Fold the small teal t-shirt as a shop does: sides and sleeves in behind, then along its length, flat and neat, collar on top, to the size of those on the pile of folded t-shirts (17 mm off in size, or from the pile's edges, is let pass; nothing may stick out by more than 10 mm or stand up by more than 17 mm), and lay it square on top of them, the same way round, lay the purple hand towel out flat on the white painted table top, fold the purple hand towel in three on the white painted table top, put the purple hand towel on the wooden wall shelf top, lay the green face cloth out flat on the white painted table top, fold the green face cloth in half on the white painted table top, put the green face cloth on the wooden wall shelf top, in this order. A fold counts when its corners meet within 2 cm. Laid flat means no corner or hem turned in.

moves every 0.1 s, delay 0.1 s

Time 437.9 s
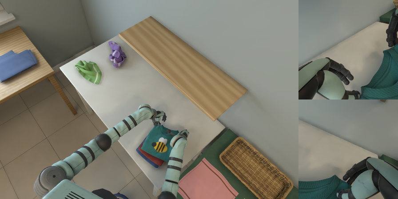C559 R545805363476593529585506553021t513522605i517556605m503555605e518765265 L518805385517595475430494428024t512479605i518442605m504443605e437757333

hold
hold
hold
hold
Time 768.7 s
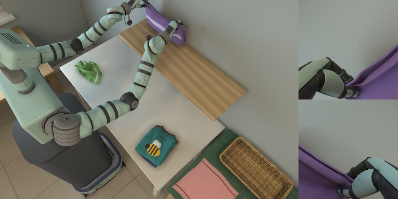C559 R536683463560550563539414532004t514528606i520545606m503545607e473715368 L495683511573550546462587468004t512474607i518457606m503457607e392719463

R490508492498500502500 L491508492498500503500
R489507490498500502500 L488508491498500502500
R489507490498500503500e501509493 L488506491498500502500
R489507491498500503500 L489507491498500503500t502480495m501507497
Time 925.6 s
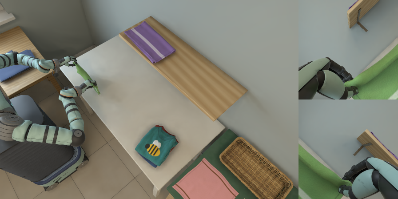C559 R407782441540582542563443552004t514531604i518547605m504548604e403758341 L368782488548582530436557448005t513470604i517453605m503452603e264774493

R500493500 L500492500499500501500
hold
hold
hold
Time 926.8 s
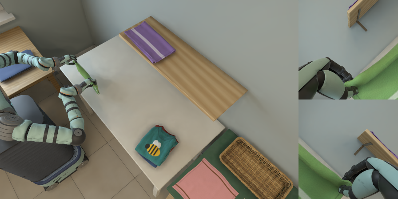C559 R407781442539582541564444552004t514531604i518547605m504548604e403757341 L368781488548583530436556448005t513470604i517454605m503452603e265773494

hold
hold
hold
hold
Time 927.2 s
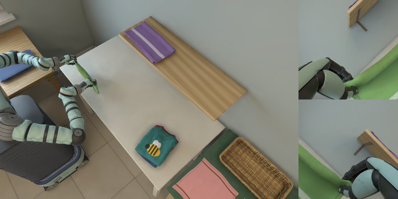C559 R407781442539582541564444552004t514531604i518547605m504548604e403757341 L368781488548583530436556448005t513470604i517454605m503452603e265773494

hold
hold
hold
hold
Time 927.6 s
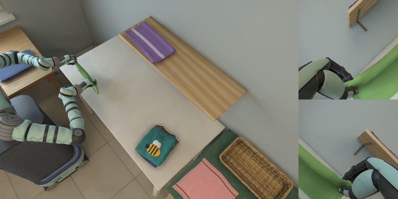C559 R407781442539582541564444552004t514531604i518547605m504548604e403757341 L368781489548583530436556448005t513470604i517454605m503452603e265773494

hold
hold
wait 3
R500497499 L499497499
R500495499 L499496499
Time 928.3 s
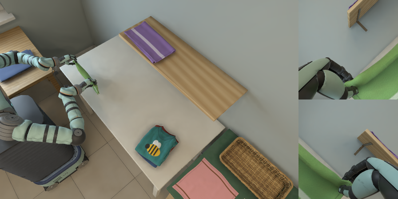C559 R407780442539582541564444552004t514531604i518547605m504548604e403757341 L368780488548583530436556448005t513470604i517454605m503452603e265773494

R500492498500500499500 L500493498501499499500
R500489497501500498500 L500489498501499498500
R500486497502500498500 L500486497501500498500
R500484496502500498500 L501483496502500498500
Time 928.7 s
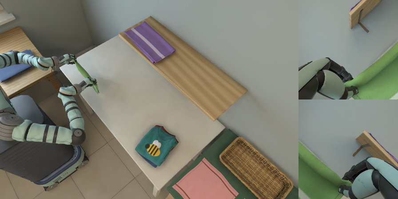C559 R407776441540581542563442552004t514531604i518547605m504548604e403756341 L368777488549581531437558448005t513470604i517453605m503452603e266773493

R501480495502500497500 L501480496503500497500
R501477495502500496500e504490498 L501477495503500497500e508495502
R501474495503501496500e504488498 L501474494503500497500e510494503
R501470494504500496500e504488496 L502471494503500496500e512495501
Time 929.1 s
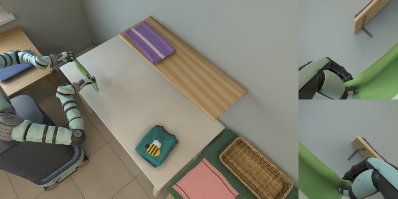C559 R408767439545577545560437549004t514531604i518547605m504548604e405752339 L369767486553578534440563451005t513470604i517453605m503452604e270772494

R502467493504500496500e504487494 L502468493504500495500e513495501
R502464492504500495500e504485495 L502464492504500495500i500510496e515493501
R502462492504500494500e504484494 L502461491504500494500e518492500
R503459492505500494500e504482494 L502459492505500494500e520491500
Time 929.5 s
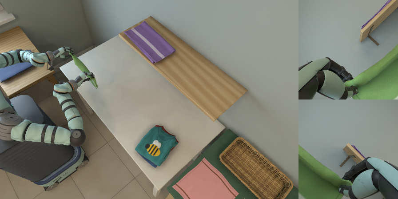C559 R410752436550571550555430545004t514531604i518547605m504548604e407745336 L371752483559571539445570454005t514470604i518453605m503451604e277769494

R503458492505500494500e504482494 L503458492505500494500e521490500
R502458491505500493500e503482494 L503458491505500494500e522488500
R502460491504500494500e502482494 L502460491505500494500e520487500
R502463492504500495500e502483494 L502463492505500494500e519487499
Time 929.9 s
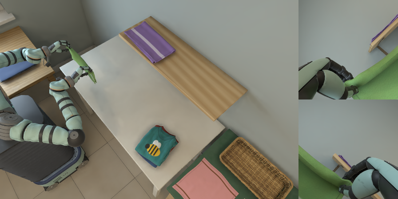C559 R411734433556563554548422540004t514531604i518548605m504548604e408737333 L373734480564563544451578460005t514469604i519453605m503451604e286764494

R501466494504500495500e501485495 L502466493504500494500e517487500
R501470495504501495500e501487496 L501470494504500495500e515487500
R501473495504501495500 L501473495504500496500e512487500
R501476495503500496500 L500476495503500496500e511488499
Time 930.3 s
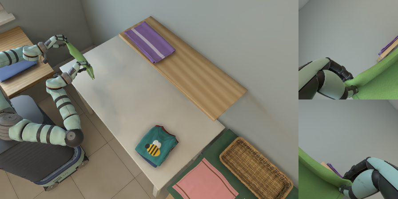C559 R413720430560555557543417535004t514532604i518548605m504548604e409731331 L374721477568556547457583465005t514469604i519453605m503451604e293759493

R501479495502500497500 L500479495502500497500e509490499
R500481496502500497500 L500482496502500497500i498510496e508491499
R499485497502500498500 L500485497502500498500e505492500
R500489498502500498500 L499489498502500498500e504494500
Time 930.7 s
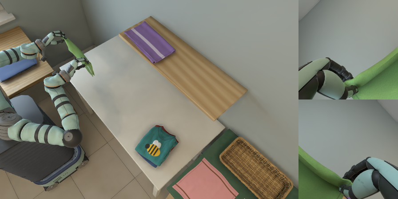C559 R413713429562551559540414533004t514532603i518548605m504548604e408727329 L375713475570552549460586467005t514469604i518452605m503451604e297755493

R499492499 L499492499e502496501
R499495499 L499495499e501497501
R499496499
hold
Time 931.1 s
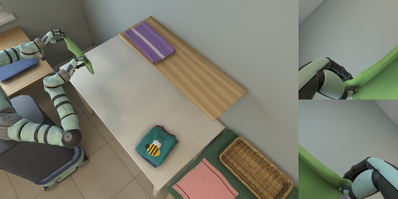C559 R414711428563550560539413532004t514532603i519548605m504548604e408726329 L375711475571550549461586468005t514469604i517452605m503451604e298754493

hold
L498498500
hold
hold
